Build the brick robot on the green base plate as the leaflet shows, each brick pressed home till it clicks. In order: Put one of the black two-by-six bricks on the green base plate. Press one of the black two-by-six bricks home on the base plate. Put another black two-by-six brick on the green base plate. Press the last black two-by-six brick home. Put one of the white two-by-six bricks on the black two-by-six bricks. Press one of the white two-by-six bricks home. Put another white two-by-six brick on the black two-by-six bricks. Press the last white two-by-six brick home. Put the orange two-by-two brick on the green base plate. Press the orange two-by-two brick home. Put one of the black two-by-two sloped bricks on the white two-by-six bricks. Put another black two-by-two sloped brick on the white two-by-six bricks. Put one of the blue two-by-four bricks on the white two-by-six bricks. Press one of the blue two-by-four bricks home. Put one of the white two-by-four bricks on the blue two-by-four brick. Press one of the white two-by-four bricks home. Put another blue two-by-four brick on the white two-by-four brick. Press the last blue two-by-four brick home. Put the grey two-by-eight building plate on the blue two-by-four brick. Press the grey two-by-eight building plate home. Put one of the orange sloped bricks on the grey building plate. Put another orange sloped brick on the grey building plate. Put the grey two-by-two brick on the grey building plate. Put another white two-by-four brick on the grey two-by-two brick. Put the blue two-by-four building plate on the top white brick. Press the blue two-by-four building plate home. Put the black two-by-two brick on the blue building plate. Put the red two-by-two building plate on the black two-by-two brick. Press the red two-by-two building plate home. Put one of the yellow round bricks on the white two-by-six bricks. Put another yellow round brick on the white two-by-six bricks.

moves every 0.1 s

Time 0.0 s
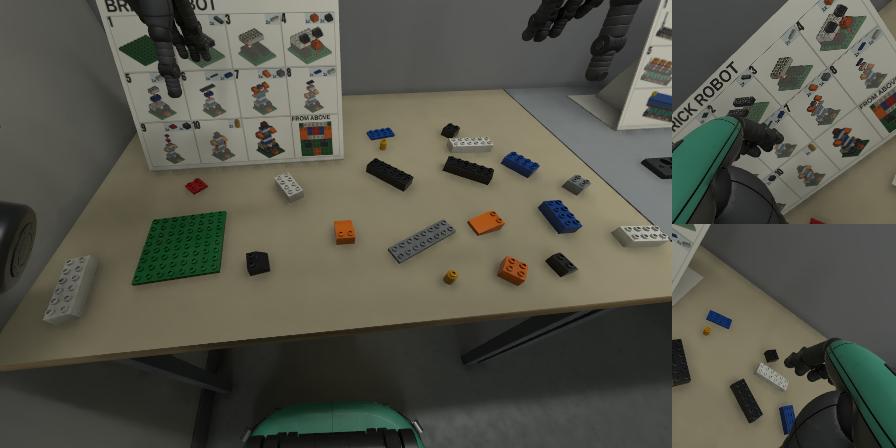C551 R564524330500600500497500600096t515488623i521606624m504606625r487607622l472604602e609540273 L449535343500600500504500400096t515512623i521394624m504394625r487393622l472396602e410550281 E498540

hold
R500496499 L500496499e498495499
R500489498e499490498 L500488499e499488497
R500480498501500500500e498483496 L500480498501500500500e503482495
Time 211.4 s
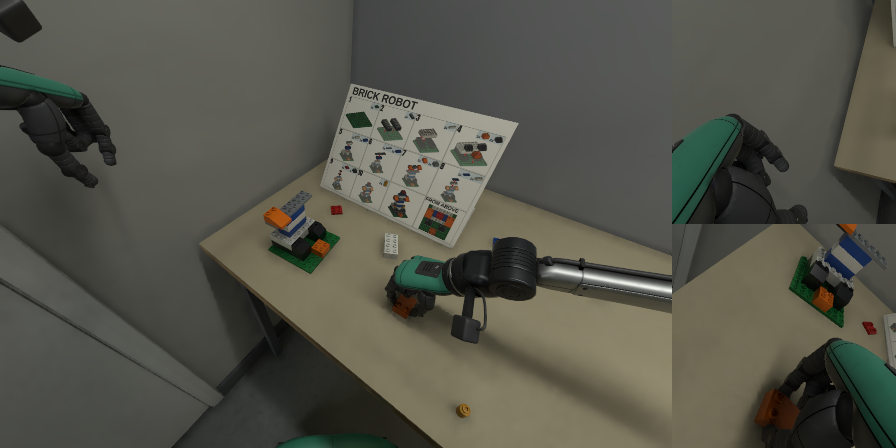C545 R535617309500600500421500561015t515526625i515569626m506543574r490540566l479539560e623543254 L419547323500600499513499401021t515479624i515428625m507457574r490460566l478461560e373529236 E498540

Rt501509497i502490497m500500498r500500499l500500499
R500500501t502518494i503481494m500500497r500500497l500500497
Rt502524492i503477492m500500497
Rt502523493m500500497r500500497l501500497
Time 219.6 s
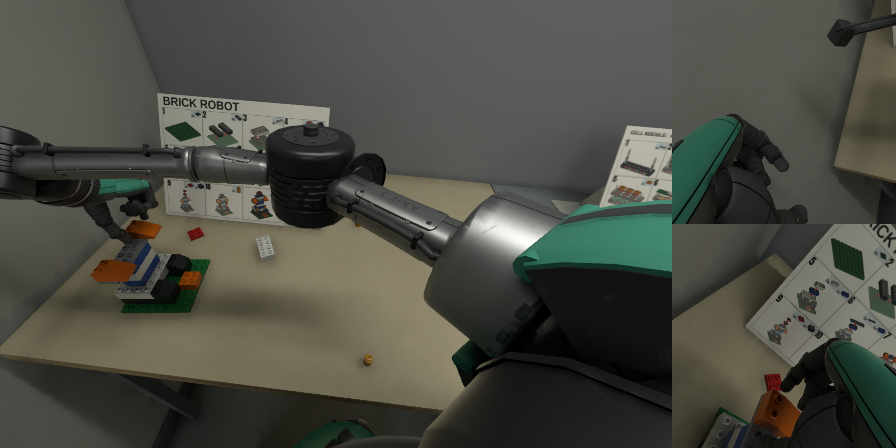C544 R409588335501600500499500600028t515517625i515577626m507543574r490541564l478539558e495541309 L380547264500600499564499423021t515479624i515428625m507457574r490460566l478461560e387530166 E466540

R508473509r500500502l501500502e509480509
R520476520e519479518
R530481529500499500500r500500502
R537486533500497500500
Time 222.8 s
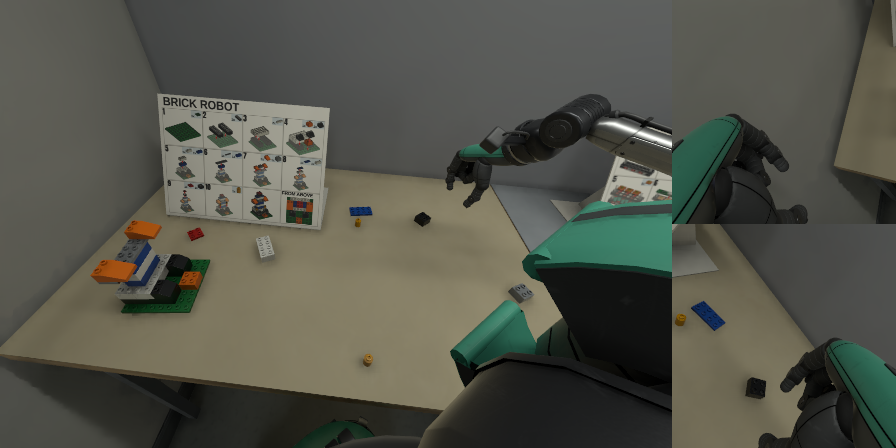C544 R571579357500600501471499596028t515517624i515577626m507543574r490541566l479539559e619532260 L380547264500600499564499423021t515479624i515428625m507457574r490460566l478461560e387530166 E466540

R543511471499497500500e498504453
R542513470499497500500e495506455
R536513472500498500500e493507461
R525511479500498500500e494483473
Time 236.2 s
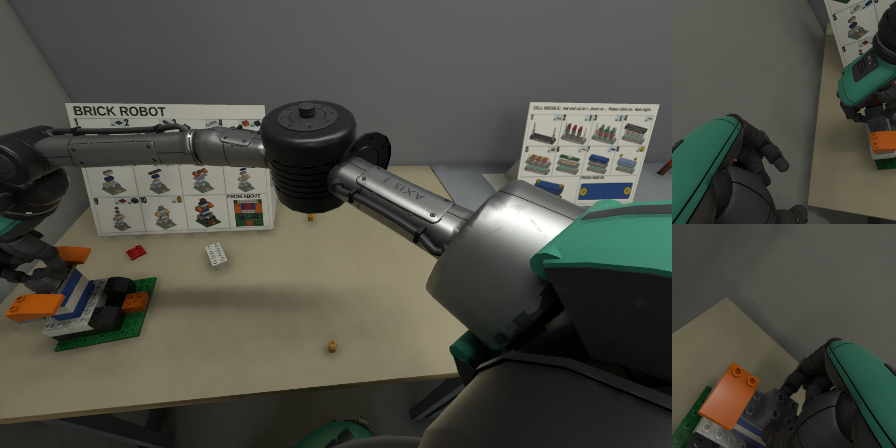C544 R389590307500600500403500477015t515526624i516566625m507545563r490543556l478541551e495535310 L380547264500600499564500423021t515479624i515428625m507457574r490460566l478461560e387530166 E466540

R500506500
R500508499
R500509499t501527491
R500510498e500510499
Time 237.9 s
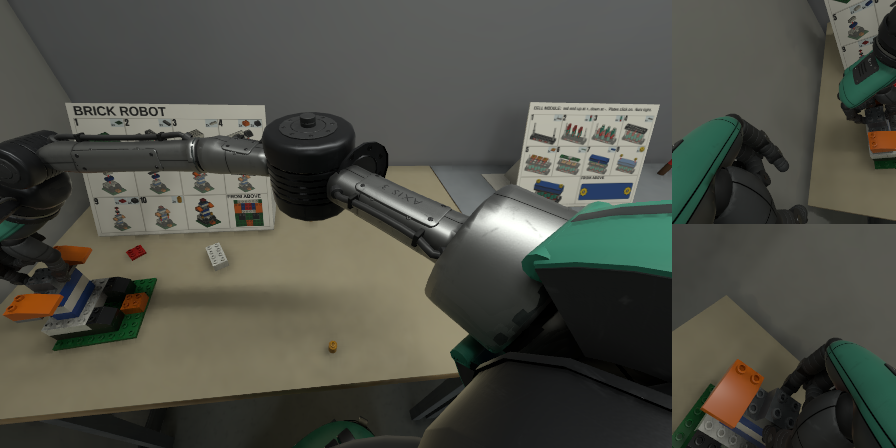C544 R389592306500600500403500478015t515525624i515566625m507545563r490543556l478541551e495538310 L380547264500600499564499423021t515479624i515428625m507457574r490460566l478461560e387530166 E466540

R501500499t500503499i500497499
Rt500499500i500501500
R500497500t500499500i500501500
R501486500t500499500i500502500
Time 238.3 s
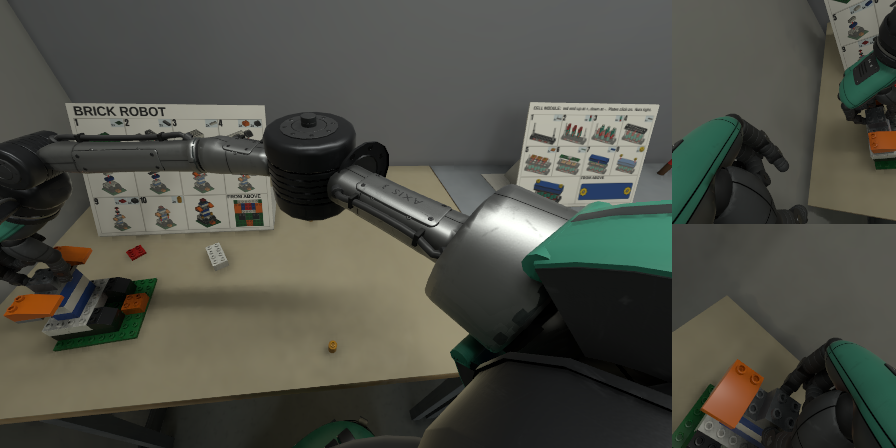C544 R389591306500600500403500478018t515523624i515568626m507545563r490543556l478541551e495538310 L380547264500600499564499423021t515479624i515428625m507457574r490460566l478461560e387530166 E466540

R504474501500499500500t500498500i500502500
R515472503500497500500t501494500i500507500m500499503r500499502l500499501e514484512
R528478508500495500500i500508500m500499507r500497503l501497503
R540491515499493500500t500496500m500498507r500498506l500498505
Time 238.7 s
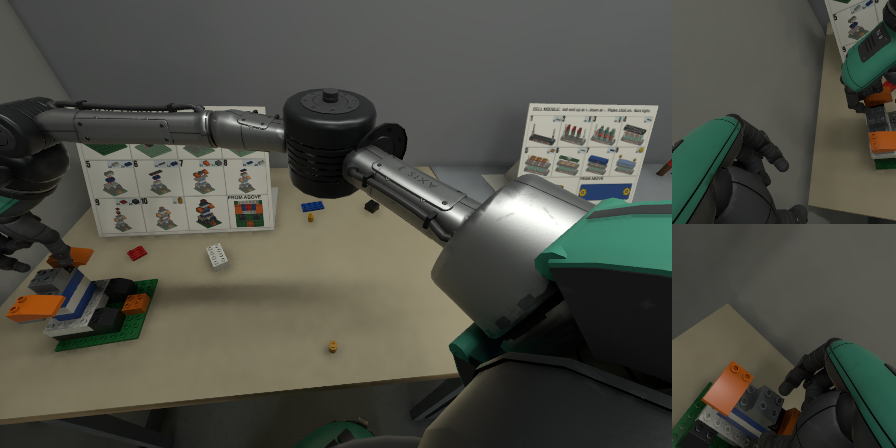C544 R395581308500600501404500474025t515518624i515574626m507544566r490541558l478540552e502533315 L380548265500600500564500423021t515479624i515428625m507457574r490460566l478461560e388530166 E466540

R546505521499492499500m499500506r500499504
R546514525499492499500m499500505r500500503l500500502e541510522
R544518527499491499500r500500502l501500502e538511518
R541521529499491499500r500500502e534514513
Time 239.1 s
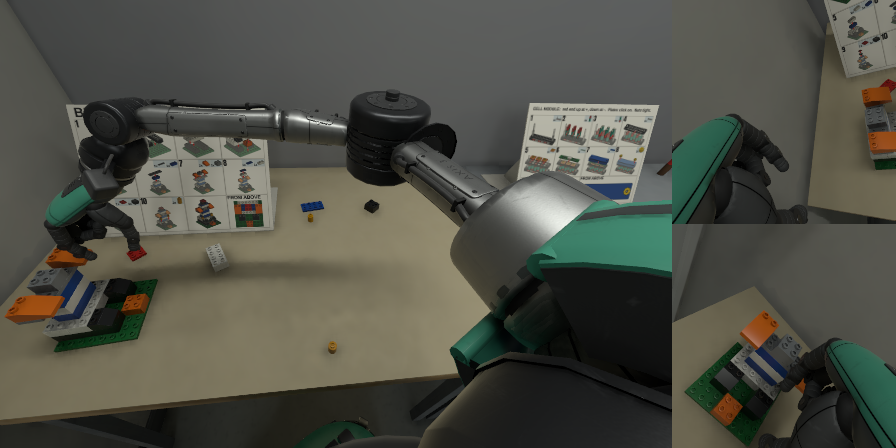C544 R415585318500600500407500462028t515517624i515577626m506543573r490540563l478539556e519536325 L380547264500600500564500423021t515479624i515428625m507457574r490460566l478461560e387530166 E466540

R538523531500492499500r500500502
R535523534500492500500r500500502l500500502
R532527534499492500500r500500502
R526529533499493499500
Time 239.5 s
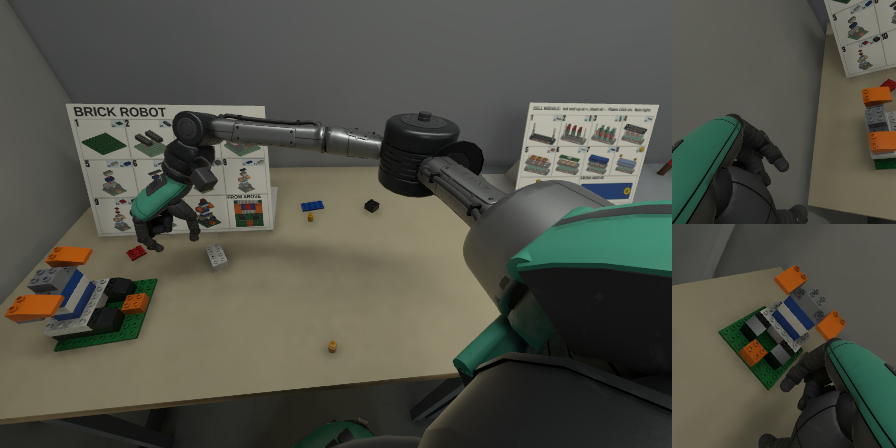C544 R430596332499600500413500451028t515517624i515577626m506543574r490540565l479539559e530544328 L380547264500600500564500423021t515479624i515428625m507457574r490460566l478461560e387530166 E466540

R520529528500494499500l500500501
R512530520500495500500e499511498
R506528513500496500500
R503517506
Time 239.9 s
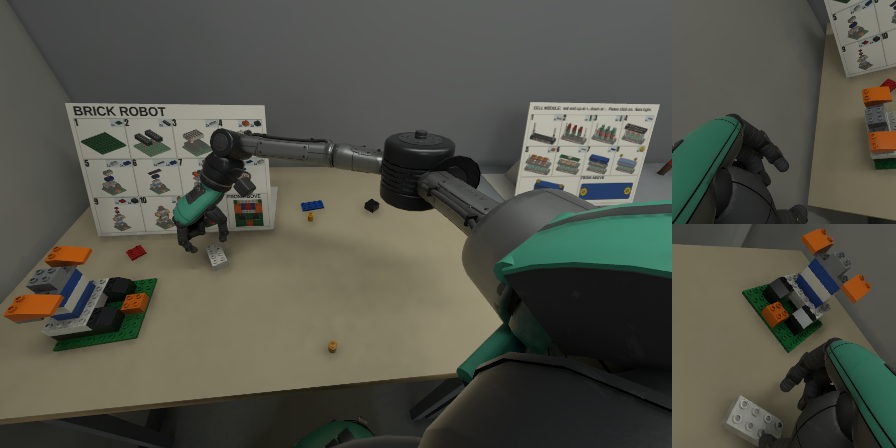C544 R436609342500600499417500444028t515517624i515577626m506543574r490540566l479539560e530549327 L380547264500600499564499423021t515479624i515428625m507457574r490460566l478461560e387530166 E466540

R501505501
hold
hold
R502509500
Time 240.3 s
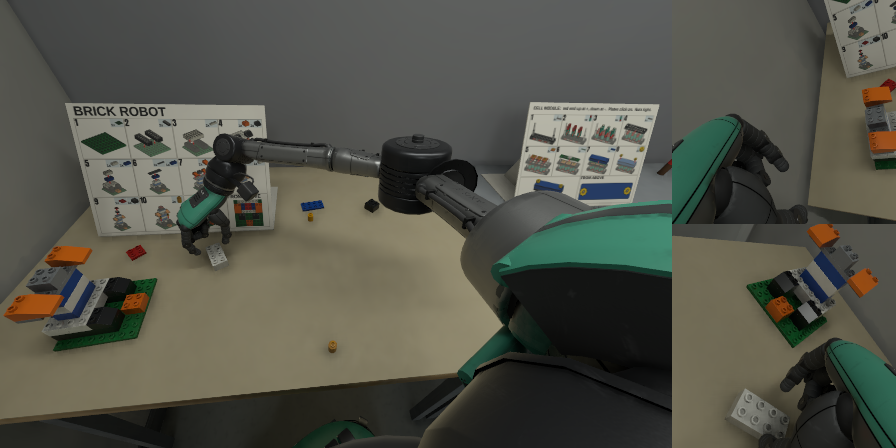C544 R437610342500600500417500444028t515517624i515577626m506543574r490540566l479539560e530550327 L380547264500600500564500423021t515479624i515428625m507457574r490460566l478461560e387530166 E466540

R503518500501500500500
R502519499
R501513499
R500507499
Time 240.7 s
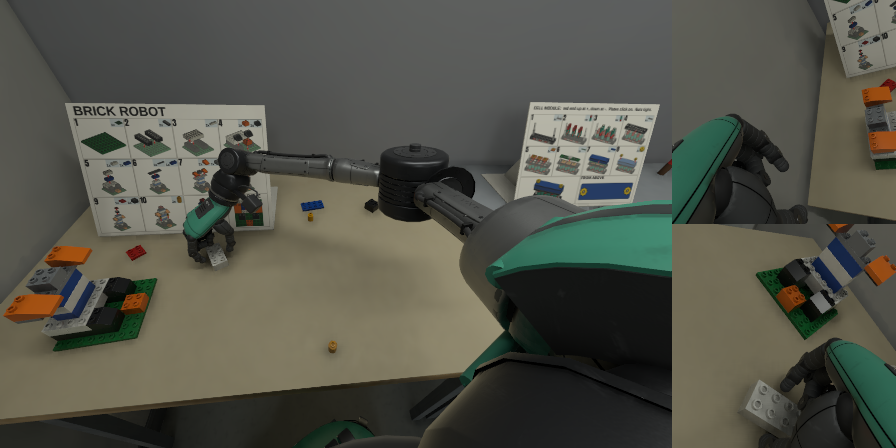C544 R438617342500600500417500444028t515517624i515577626m506543574r490540566l479539560e530554326 L380547264500600499564499423021t515479624i515428625m507457574r490460566l478461560e387530166 E466540

hold
R500500500
hold
Rt500503500i500497500
Rt500509500i500491500
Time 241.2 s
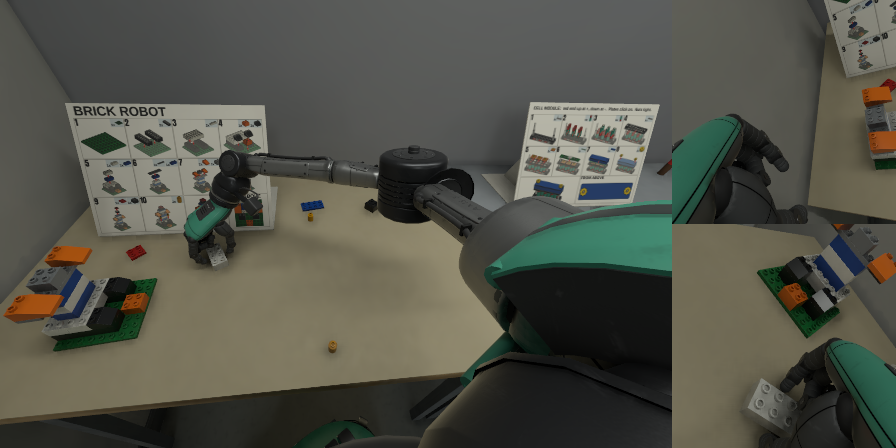C544 R438618342500600500417500444026t515518624i515575626m506543574r490540566l479539560e530554326 L380547264500600499564499423021t515479624i515428625m507457574r490460566l478461560e387530166 E466540

Rt500512500i500487500
Rt500512500i500487500
Rt500503499i500496499
Rt501511497i502488496m500501498r500500498l500500498
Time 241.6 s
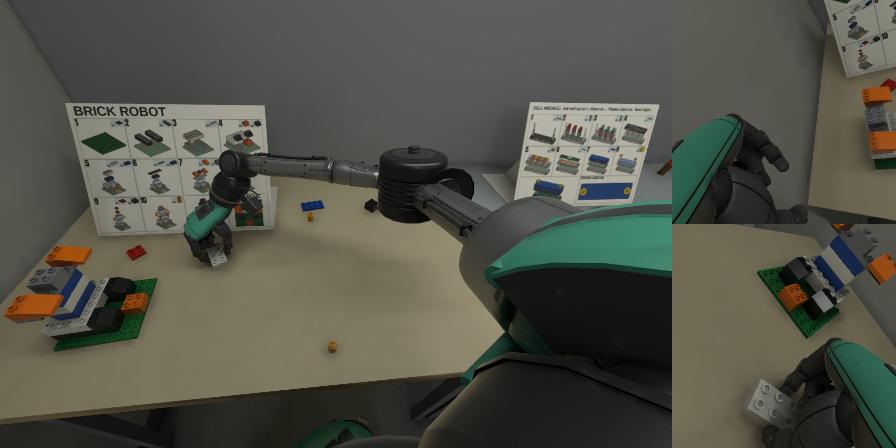C544 R438618342500600500417500444016t515525625i515568626m506543574r490540566l479539560e530554326 L380547264500600499564500423021t515479624i515428625m507457574r490460566l478461560e387530166 E466540

Rt502520493i503480492m500500497r500500497l501500497
Rt503524492i504477492m500500497
Rt503525492i504477492m500500497r500500497l501501497
Rm500500497r500500497
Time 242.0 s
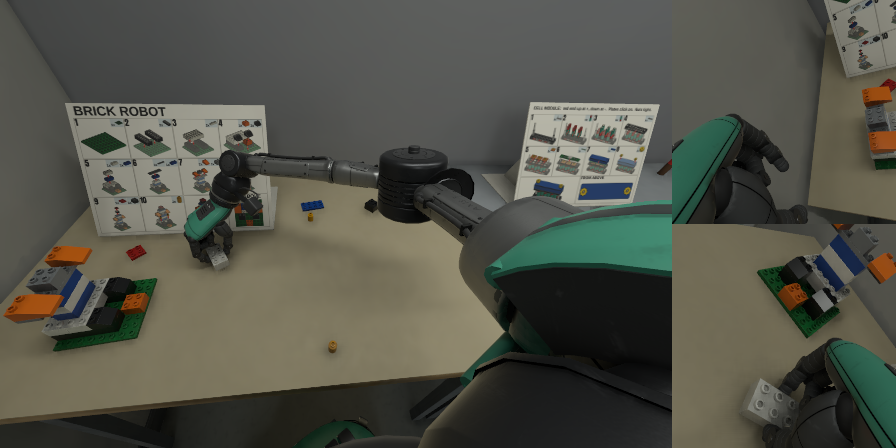C544 R438618342500600500417500444014t515526624i517567625m506544570r490540562l479539556e530554326 L380547264500600499564499423021t515479624i515428625m507457574r490460566l478461560e387530166 E466540

R500497500m500500497l500500498
R499485498m500500497r500500497l500500498
R498473496500501500500
R493466488500504500500m500500497r500501497l500501498e505482505
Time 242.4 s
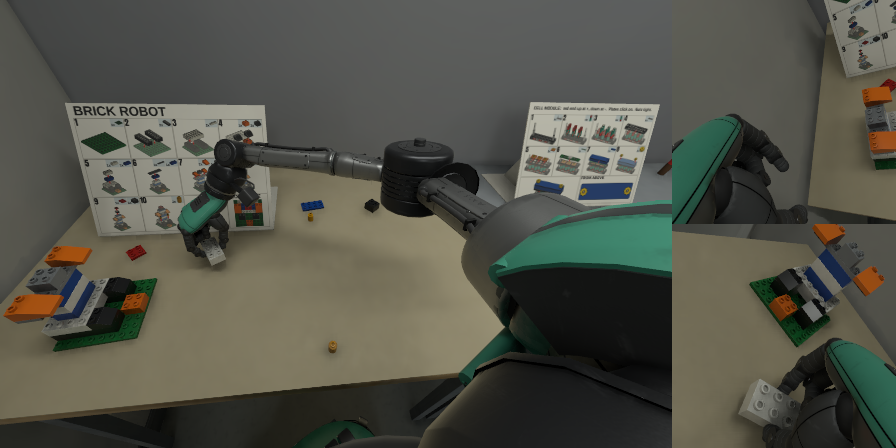C544 R437610340500600500416500445014t515526624i517567625m506544566r491540559l479540554e531551327 L380547264500600499564499423021t515479624i515428625m507457574r490460566l478461560e387530166 E466540

R488464479500506500500e503480504
R481464472500507500500e498482502
R475467468500508500500m500501498r499501499l500501499e488482501
R470470468499508500500e482482498
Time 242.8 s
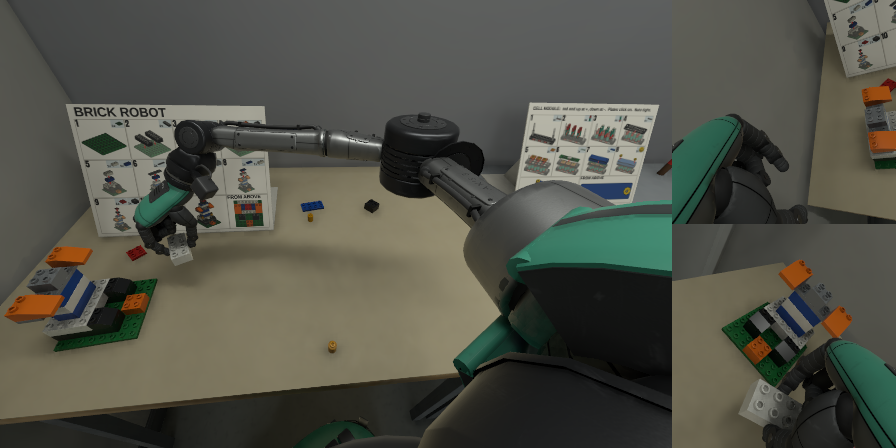C544 R429597330500600501411501454014t515526624i517567625m506544564r490541557l479541552e530543328 L380547264500600499564499423021t515479624i515428625m507457574r490460566l478461560e387530166 E466540

R467470469500508500500
R464472470500508500500t504524492r500501499l500501499
R462474472500509500500
R460475474500509500500
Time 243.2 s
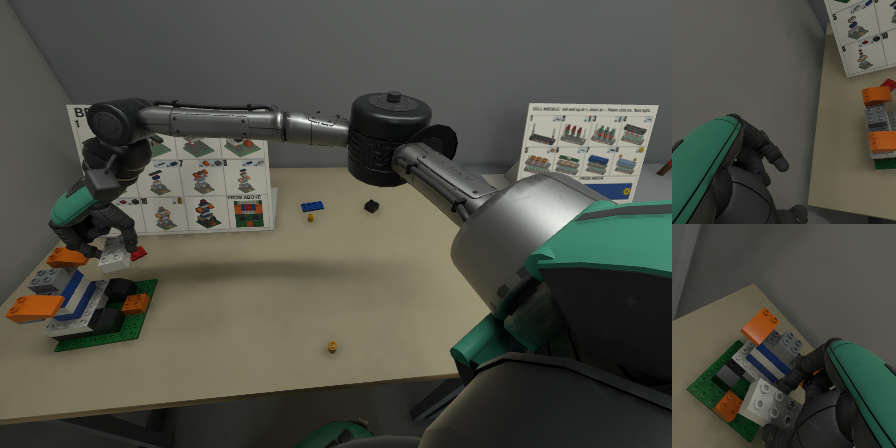C544 R411583316501600500406501467014t516526624i517567625m506545563r490542556l478542551e518536325 L380548264500600499564499423021t515479624i515428625m507457574r490460566l478461560e387530166 E466540

R458478476500508501500e464483482
R458484480500508501500
R460490485501508500500
R468504490501506500500
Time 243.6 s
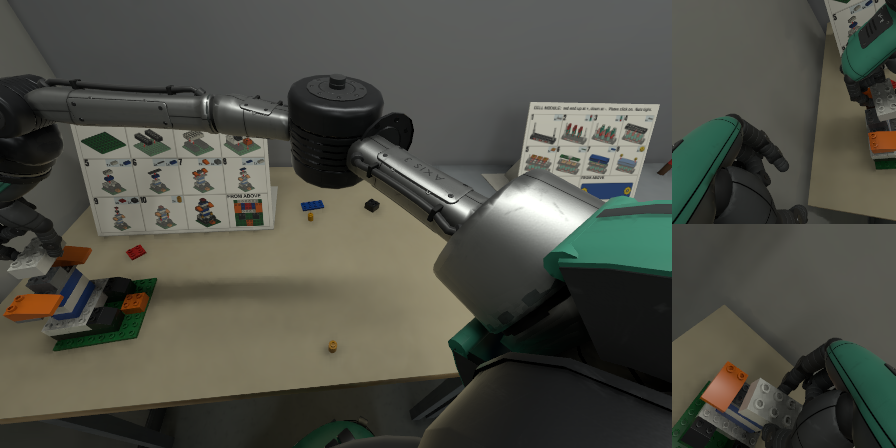C544 R393577307501600500402501478014t516526624i517567625m506545563r490542556l478542551e501530315 L380547264500600499564500423021t515479624i515428625m507457574r490460566l478461560e387530166 E466540

R478515495501504501500
R490513499
R498505501500501501500
hold
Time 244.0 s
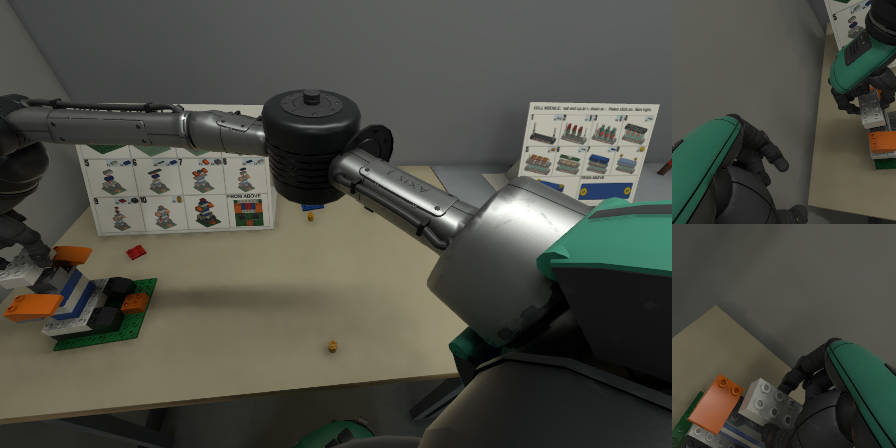C544 R389581307501600500402501481014t516526624i517567625m506545563r490542556l478542551e495533310 L380547264500600499564499423021t515479624i515428625m507457574r490460566l478461560e387530166 E466540

hold
R501504500501501501500
R501508500502502501500
R501508501502502500500
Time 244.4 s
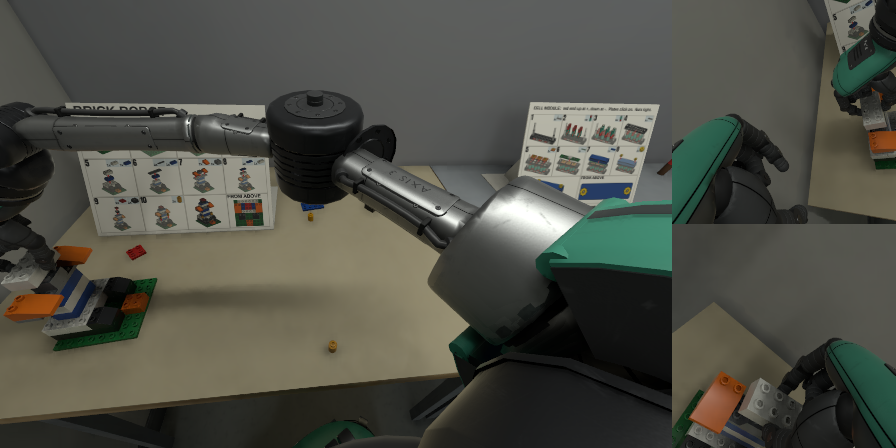C544 R389584307500600502401500483014t516526624i517567625m506545563r490542556l478542551e496533311 L380547264500600499564499423021t515479624i515428625m507457574r490460566l478461560e387530166 E466540

R500506501
R500504500
R500503499
hold
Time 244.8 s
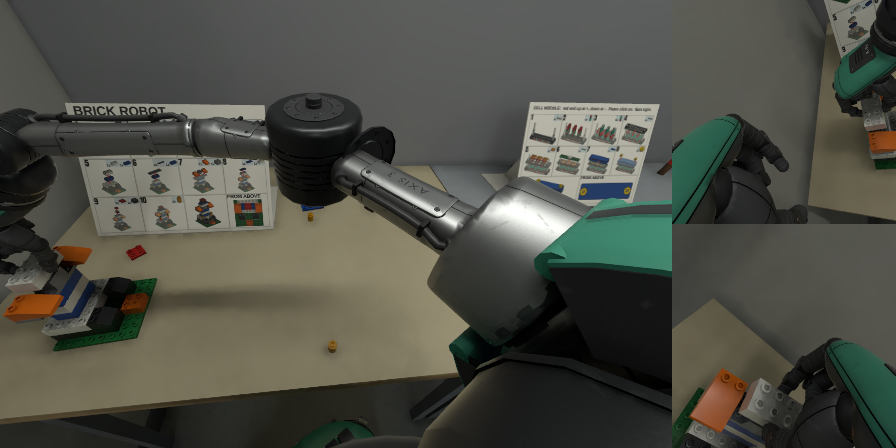C544 R389585307500600503401500484014t516526624i517567625m506545563r490542556l478542551e496534311 L380547264500600499564500423021t515479624i515428625m507457574r490460566l478461560e387530166 E466540

Rt504524492i501477492r500501500
hold
hold
R500500500
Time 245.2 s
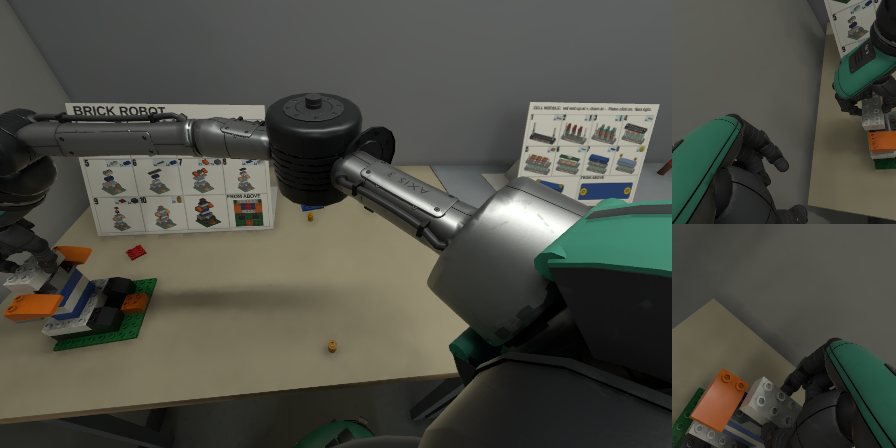C544 R389585307500600503401500483014t517527624i515567625m506545563r490543556l478542551e496534311 L380547264500600499564500423021t515479624i515428625m507457574r490460566l478461560e387530166 E466540

R500498500
R500498499499499500500
R501499499499497500500
R501501499
